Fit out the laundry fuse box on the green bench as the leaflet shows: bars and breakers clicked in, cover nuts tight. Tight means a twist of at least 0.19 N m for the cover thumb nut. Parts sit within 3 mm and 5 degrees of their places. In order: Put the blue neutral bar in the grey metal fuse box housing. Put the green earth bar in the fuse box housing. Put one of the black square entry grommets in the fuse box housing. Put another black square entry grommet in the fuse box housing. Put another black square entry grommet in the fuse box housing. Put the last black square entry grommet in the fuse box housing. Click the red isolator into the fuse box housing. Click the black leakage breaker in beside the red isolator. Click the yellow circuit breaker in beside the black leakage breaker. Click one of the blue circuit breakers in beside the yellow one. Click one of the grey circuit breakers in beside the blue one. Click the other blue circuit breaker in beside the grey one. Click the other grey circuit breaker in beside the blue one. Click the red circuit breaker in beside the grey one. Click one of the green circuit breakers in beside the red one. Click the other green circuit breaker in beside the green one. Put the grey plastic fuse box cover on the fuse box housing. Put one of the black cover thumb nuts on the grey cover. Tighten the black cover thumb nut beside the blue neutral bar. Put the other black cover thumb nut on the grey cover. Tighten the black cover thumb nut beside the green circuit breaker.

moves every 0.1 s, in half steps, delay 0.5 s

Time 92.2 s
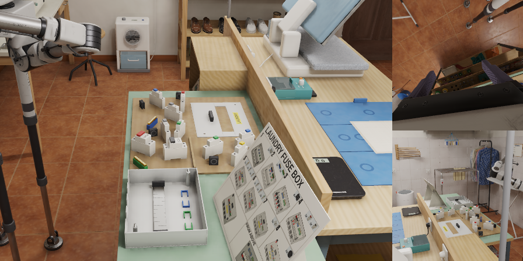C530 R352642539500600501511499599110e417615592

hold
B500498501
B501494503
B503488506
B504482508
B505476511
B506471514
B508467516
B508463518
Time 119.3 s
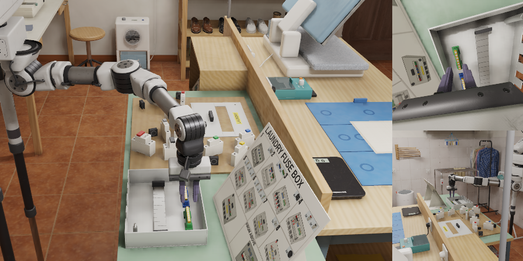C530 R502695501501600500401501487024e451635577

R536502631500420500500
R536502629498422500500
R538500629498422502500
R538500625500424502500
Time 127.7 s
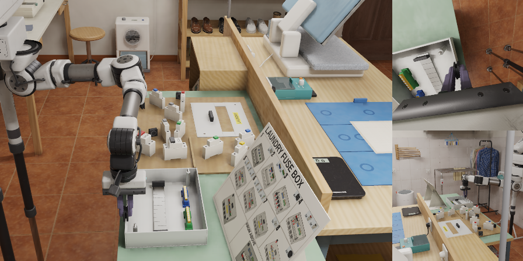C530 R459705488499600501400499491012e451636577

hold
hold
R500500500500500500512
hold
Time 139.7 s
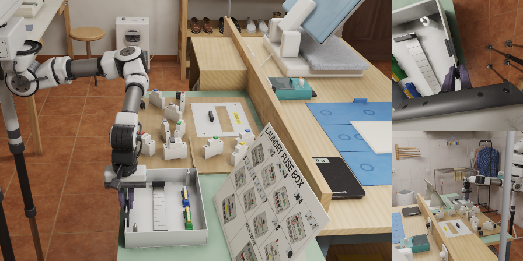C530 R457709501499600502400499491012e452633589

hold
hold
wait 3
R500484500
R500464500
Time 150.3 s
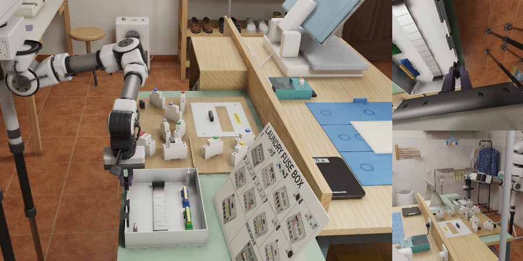C530 R456699515498598521401500490012e451627592

R504514498
R502518498
R502514498
R500508498
R500504496498500500500
R500504496488500499500
R502506500478500498500
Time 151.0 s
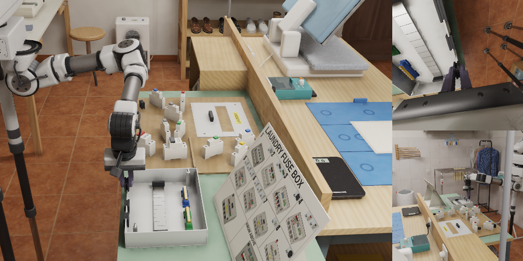C530 R456700515497598522400499491012e451628591

R500508504472500497500
R500510504474500498500
R500506502484500499500
hold
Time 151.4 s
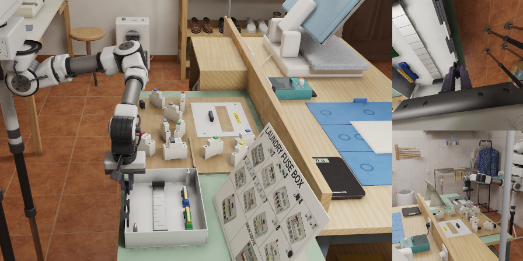C530 R456702515497598521400499491012e452629593

R500500500498500500500
hold
hold
R500510500
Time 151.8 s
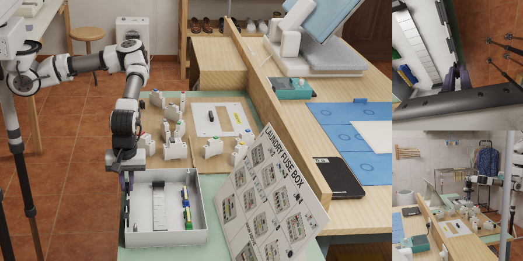C530 R456704515499600502400499490012e452631603

R500520500
R500524502
R500520502
R500514500
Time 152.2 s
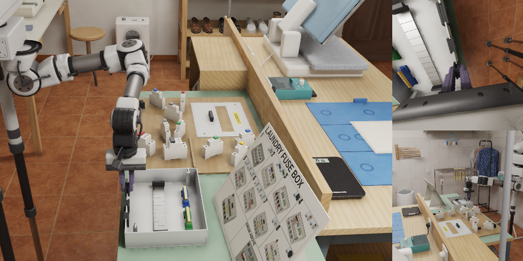C530 R456704515499600501400499490012e451632604

R500510500
hold
R500502500
hold
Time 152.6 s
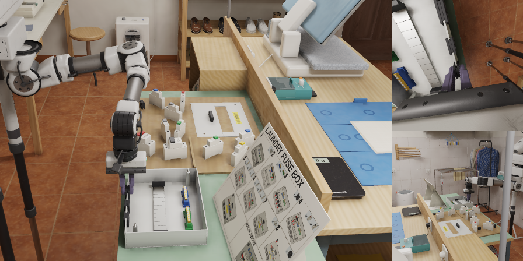C530 R456707515499600501400499490012e452634604

hold
R500502500500500500512
hold
hold
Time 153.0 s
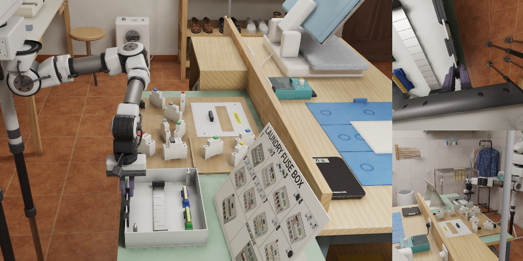C530 R456709515499600501400499490012e452634604

hold
hold
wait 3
R500484500
R500462500
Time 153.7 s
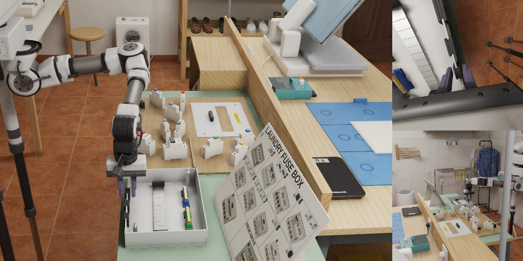C530 R456709515499600501400499490024e452634604

R499428506
R497408516500500500503
R496420545
R493448577
R492476611502498500500
R490494633
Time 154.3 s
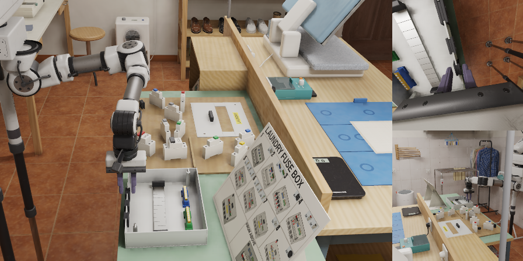C530 R456702516499600501400499490024e451630605

R489502644502496500500e442504636
R487502644500494500500
R487502644500492502500
R487502644502492502500
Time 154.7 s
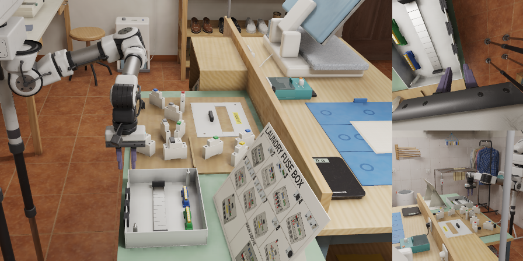C530 R455689530499600501400499490027e446623620

R489502644502490500500
R489502646500490500500
R487500646500488502500
R487500644502488502500
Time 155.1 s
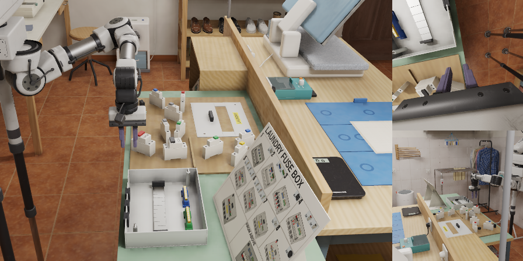C530 R452689560499600500401499486027e431624647

R487500642502486500500
R489500644502486500500
R489500644500486500500
R489500644500486500500
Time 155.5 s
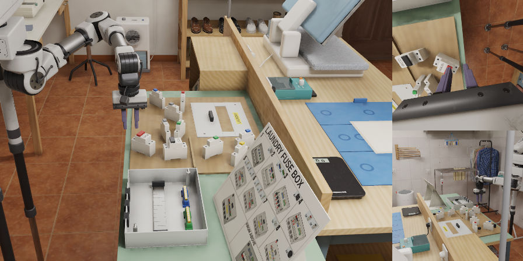C530 R450689590499600500402499479027e407627669

R487500644502486500500
R489500644502488500500
R489500644502488500500
R489500644502490500500
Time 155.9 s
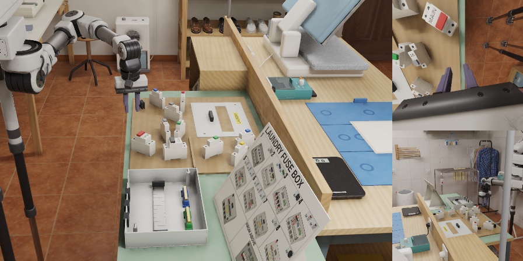C530 R447689620500600500405500470027e380631680

R489500642500490500500
R489500644500492500500
R489498644502494500500
R489500642502496500500
